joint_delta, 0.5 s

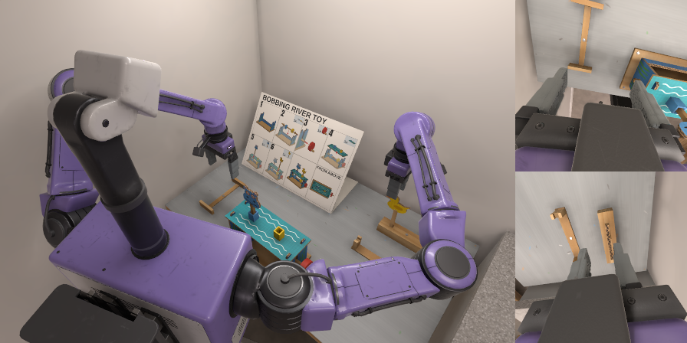R joints 86 66 107 85 -45 -132 -1, 528 -427 202, -2 -2 -100, 93 -38 -1, 36. L joints 147 10 33 103 -12 -66 40, 474 93 192, 0 0 -100, -35 -94 0, 94. Torso joints 741. Base. Camera -171 -330 898, 65 30 -70, 36 -93 -7

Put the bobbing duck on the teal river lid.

R485498504473461527453500 L500500500500500499500500 B500500500
